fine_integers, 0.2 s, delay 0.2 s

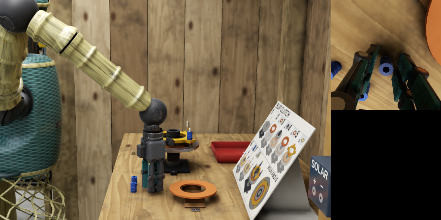R 672 -423 27, 0 0 -100, 53 -85 0, 33. Base. Camera 881 -1688 512, -13 97 -19, 99 14 1
67172,-42336,2677,-30186,-8702,57,3297,0,0,0

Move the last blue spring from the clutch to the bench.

67303,-42129,6138,-30184,-8701,62,3296,13,13,0
